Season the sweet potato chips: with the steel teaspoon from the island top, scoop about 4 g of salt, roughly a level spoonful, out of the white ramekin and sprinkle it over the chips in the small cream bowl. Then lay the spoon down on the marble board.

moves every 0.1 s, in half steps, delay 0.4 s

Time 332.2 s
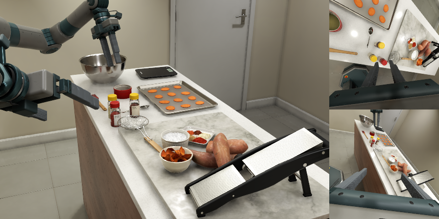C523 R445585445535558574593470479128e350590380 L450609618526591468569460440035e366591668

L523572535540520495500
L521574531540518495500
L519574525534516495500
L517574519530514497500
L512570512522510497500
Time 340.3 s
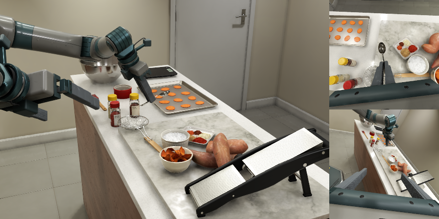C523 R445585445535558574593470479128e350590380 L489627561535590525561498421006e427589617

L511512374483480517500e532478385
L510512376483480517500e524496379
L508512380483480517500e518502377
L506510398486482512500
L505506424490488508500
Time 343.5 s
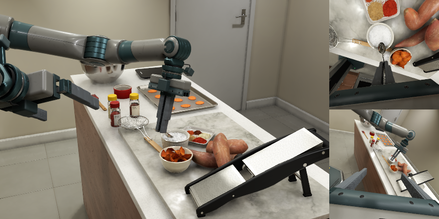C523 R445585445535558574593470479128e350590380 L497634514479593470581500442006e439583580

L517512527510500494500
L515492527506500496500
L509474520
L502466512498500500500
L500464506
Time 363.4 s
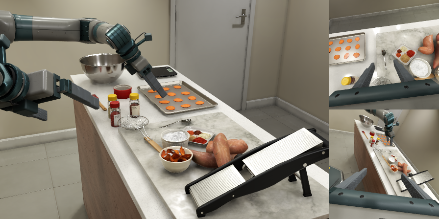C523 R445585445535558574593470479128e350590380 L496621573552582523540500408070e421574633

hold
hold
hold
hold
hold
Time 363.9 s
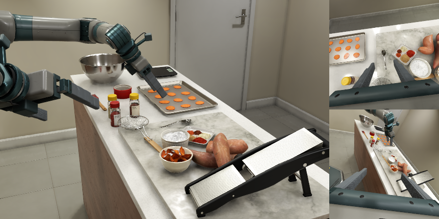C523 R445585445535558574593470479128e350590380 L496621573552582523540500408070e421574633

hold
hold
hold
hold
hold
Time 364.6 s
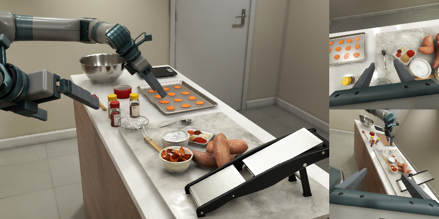C523 R445585445535558574593470479128e350590380 L496621573552582523540500408070e421574633

done
